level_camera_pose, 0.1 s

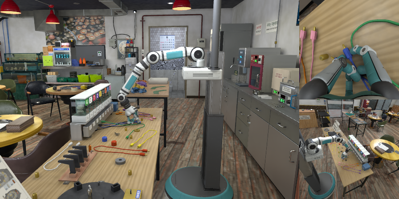R -104 586 1858, 51 86 5, -85 52 -8, 39, tips 0 28 100, 17 -7 146, 16 22 108, -16 22 108, -17 -6 147. Base. Camera 1418, 0 21 98, 100 1 0
R474646714551586505415552492039t500500500i500500500m500500500r500500500l500500500 B500500500

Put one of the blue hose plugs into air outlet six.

R474646715551586505415551492039i500501500
